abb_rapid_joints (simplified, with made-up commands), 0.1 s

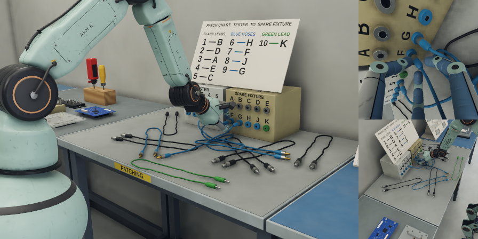R joints 7 38 113 -19 -37 -159, 636 -34 55, 83 9 -54, -55 16 -82, 24, tips 0 -19 146, 17 11 147, -17 10 147. Torso joints 272. Base. Camera -370 -846 415, 67 69 -26, 71 -70 -4
MoveAbsJ [6.9,38.0,112.7,-19.0,-36.8,-158.5], v10, fine, tool0;
g_MoveTo 24.0;
Set_thumb [0.0,-19.3,146.3];
Set_index [17.2,11.1,146.9];
Set_middle [-17.5,10.2,146.8];
Set_torso [272.0];
Set_base [0.0,0.0,0.0];

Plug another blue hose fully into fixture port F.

MoveAbsJ [7.2,37.5,112.7,-20.8,-35.4,-157.4], v80, fine, tool0;
g_MoveTo 26.5;
Set_thumb [0.0,-19.4,146.3];
Set_index [19.9,14.2,147.9];
Set_middle [-17.1,9.8,146.7];
